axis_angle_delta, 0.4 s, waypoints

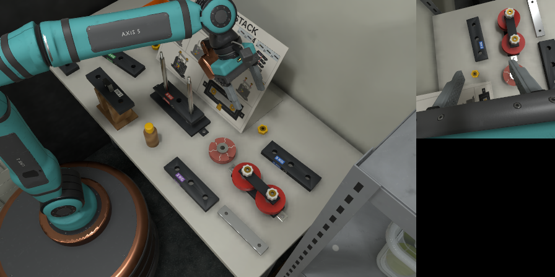R 393 -512 223, -19 -53 -83, -94 35 -1, 76. Camera -195 -677 1001, 47 22 -85, 43 -91 0

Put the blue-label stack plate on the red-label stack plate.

position: -1.9 -12.8 -4.8; rotation: 0.93 -0.28 0.24 4.2
